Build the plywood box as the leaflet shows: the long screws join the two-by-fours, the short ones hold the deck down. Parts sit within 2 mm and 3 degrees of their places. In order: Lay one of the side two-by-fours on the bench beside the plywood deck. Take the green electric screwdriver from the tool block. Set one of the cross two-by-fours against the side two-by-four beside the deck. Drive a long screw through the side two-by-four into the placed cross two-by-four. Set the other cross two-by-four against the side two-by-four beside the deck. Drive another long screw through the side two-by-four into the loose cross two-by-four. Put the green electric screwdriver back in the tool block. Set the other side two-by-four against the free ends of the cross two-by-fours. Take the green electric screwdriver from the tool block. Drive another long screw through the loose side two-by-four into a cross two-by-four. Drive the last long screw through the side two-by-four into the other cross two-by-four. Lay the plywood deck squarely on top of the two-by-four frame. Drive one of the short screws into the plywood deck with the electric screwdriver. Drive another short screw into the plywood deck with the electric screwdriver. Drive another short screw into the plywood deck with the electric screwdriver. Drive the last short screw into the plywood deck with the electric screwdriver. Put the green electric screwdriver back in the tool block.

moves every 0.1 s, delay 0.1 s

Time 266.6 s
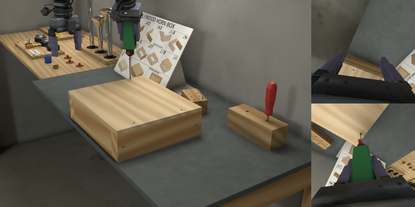C523 R472586604506595532402500520046e501499519 L414599606500600500567500574094e373495658

hold
hold
R500511499
hold
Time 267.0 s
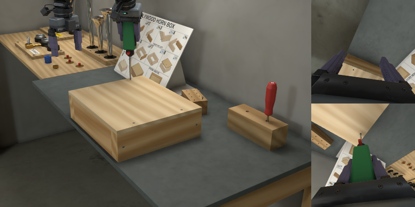C523 R472586604506595532402500520046e501499519 L414599606500600500567500574094e373495658

hold
R500511499
hold
hold
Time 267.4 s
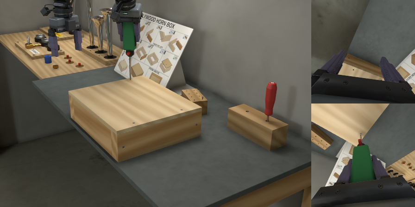C523 R472586604506595532402500520046e501499519 L414599606500600500567500574094e373495658

R500511499
hold
R500511499
hold
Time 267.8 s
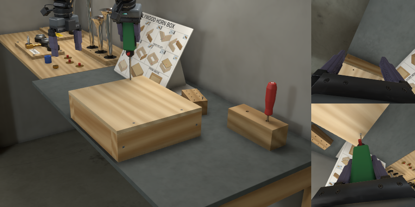C523 R472587604506595532402500520046e501499519 L414599606500600500567500574094e373495658

hold
hold
hold
hold
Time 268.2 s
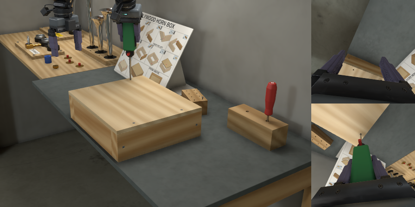C523 R472587604506595532402500520046e501499519 L414599606500600500567500574094e373495658

hold
hold
R500510499
R500512499
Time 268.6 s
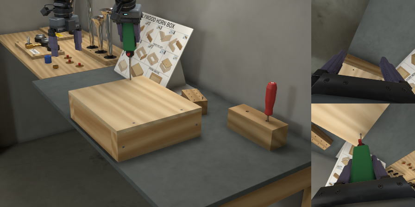C523 R472587604506595532402500520046e501499519 L414599606500600500567500574094e373495658

R500513499
R500514499
hold
hold
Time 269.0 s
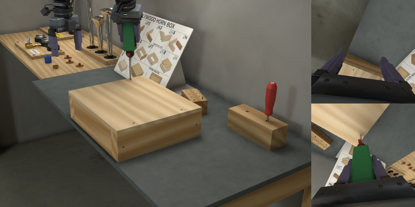C523 R472587605506595532402500520046e500500519 L414599606500600500567500574094e373495658

hold
R500514499
hold
hold
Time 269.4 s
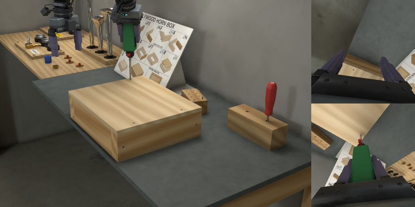C523 R472588605506595531402500519046e500500520 L414599606500600500567500574094e373495658

R499514498
hold
hold
R500514499
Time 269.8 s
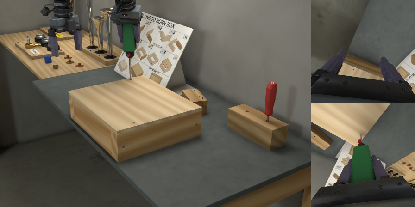C523 R472588605506595532402500519046e500500519 L414599606500600500567500574094e373495658

hold
hold
R500514498
hold
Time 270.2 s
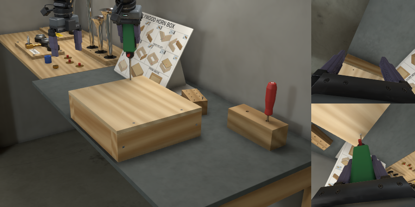C523 R472588605506595532402500519046e500500519 L414599606500600500567500574094e373495658

hold
R500514499
hold
hold
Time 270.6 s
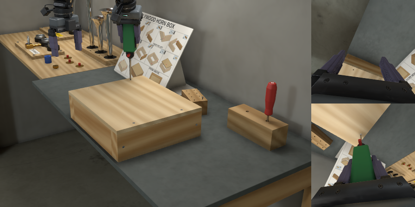C523 R472588605506595531402500519046e500500520 L414599606500600500567500574094e373495658

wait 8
R500510498
R500505498e501501497
R500501499
R500497500
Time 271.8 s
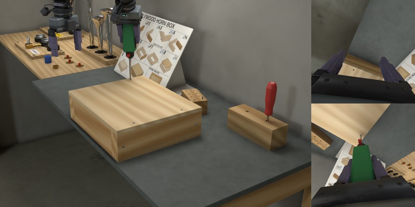C523 R472588604507594533402500520046e501499519 L414599606500600500567500574094e373495658

R500489500
R502481500
R513482496
R524487492500499500500
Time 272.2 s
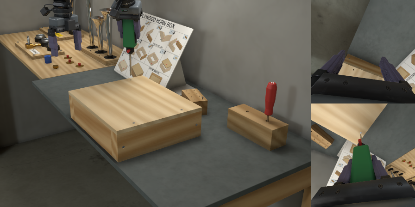C523 R474582604507594533402500521046e503497517 L413599606500600500567500574094e373495658

R536494489500498500500
R543500487500498500500e513492476
R547503485500498500500e512491476
R547503485500498500500e510493477
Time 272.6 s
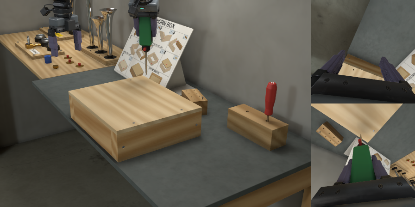C523 R492581598506594533402500518046e508493507 L413599606500600500567500574094e373495658

R547502486500498500500e508495478
R546503485500498500500e507495481
R547503485500498500500e506494482
R547502485e504496486
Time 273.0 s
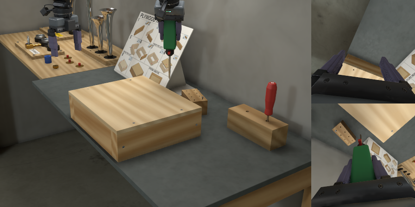C523 R512583591505594533401499515046e511491498 L413599606500600500567500574094e373495658

R547502486500498500500e503496490
R545503486e502498492
R539507487500499499500e501500497
R530511491500499499500e499502501
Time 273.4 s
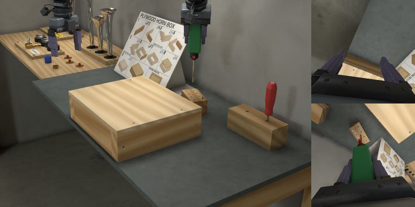C523 R532585584504594533401499513046e512490495 L413599606500600500567500574094e373495658

R517514495e498507503
R507514497e498507504
R501509499
hold
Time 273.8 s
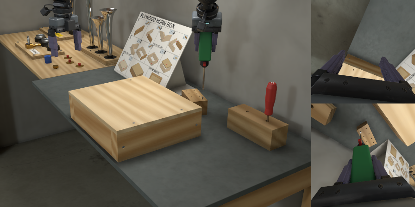C523 R536591583504594533401500512046e511492496 L413599606500600500567500574094e373495658

hold
R501505501
R501512502
R500512502
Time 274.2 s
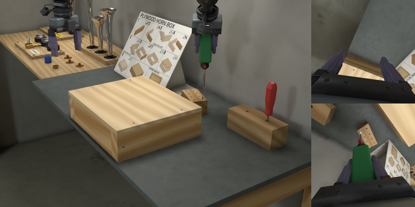C523 R537593583504594533401500512046e510494498 L413599606500600500567500574094e373495658

R500508500
R500506500
R500505500
R500504500
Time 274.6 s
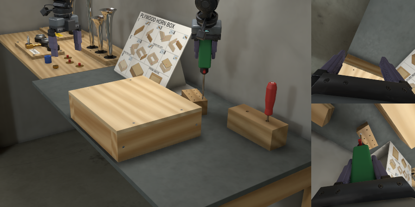C523 R536597583504594533401500512046e510496499 L413599606500600500567500574094e373495658

R501504500
R500505500
hold
R500501499
